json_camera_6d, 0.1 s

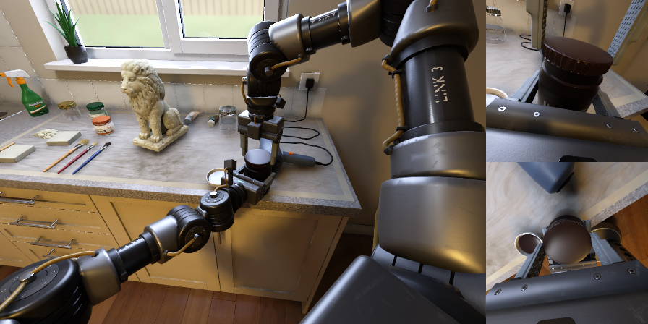R 45 -19 616, 0 81 59, 88 28 -38, 79. L 48 30 657, 52 -40 76, 85 31 -42, 81. Camera 478, 0 -81 -59
{"right": {"position": [0.045, -0.019, 0.616], "rotation": [0.469, -0.520, 0.714, 0.883, 0.279, -0.377], "gripper": 0.079}, "left": {"position": [0.048, 0.030, 0.657], "rotation": [0.067, -0.865, -0.497, 0.854, 0.308, -0.419], "gripper": 0.081}}

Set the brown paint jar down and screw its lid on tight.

{"right": {"position": [0.044, -0.020, 0.613], "rotation": [0.469, -0.523, 0.711, 0.883, 0.278, -0.378], "gripper": 0.069}, "left": {"position": [0.048, 0.030, 0.656], "rotation": [0.067, -0.865, -0.498, 0.854, 0.308, -0.419], "gripper": 0.071}}
